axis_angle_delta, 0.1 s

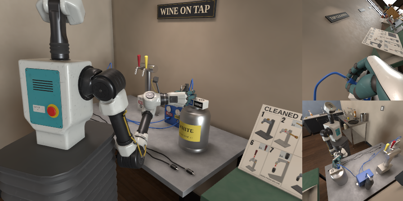R 474 -416 1038, 87 -50 -3, -49 -87 11, 9, tips 17 36 124, 25 58 126, 7 60 125, -10 43 56, -22 42 51. Base. Camera -629 -558 1363, 90 29 -32, 31 -95 1

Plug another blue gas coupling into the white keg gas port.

position: 0.1 -0.1 0.4; rotation: 0.85 -0.15 -0.51 0.2; gripper: 0.0; thumb: 0.1 2.6 -1.1; index: -0.4 -1.5 -0.6; middle: -0.1 -1.4 -0.6; ring: 0.0 0.0 0.0; little: 0.0 0.0 0.0
base: 0.0 0.0 0.0
